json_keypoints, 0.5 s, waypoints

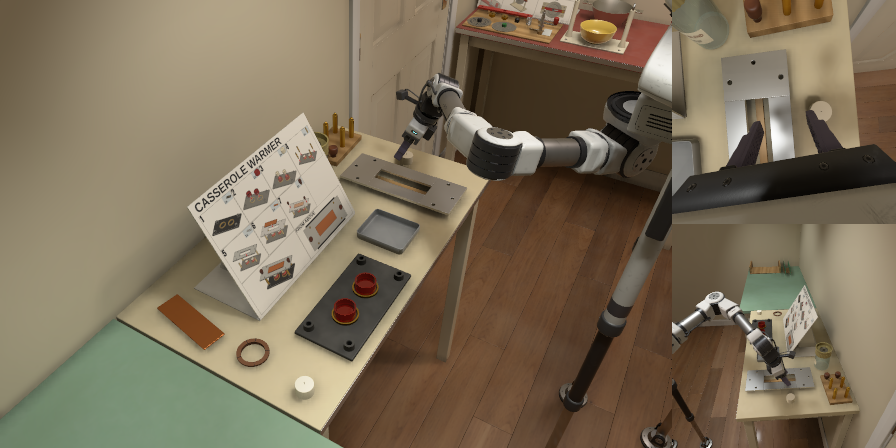R 771 49 86, 40 8 -91, 20 -98 0, 60. Base. Camera 123 1260 1011, 44 -61 -66, -82 -58 -1
{"arm": {"points": [722.0, 39.2, 195.8, 762.7, 88.1, 86.5, 778.4, 9.8, 86.4]}, "base": [0.0, 0.0, 0.000]}

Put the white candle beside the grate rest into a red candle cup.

{"arm": {"points": [739.9, -17.4, 174.1, 783.1, 29.2, 64.8, 794.9, -49.8, 65.0]}}
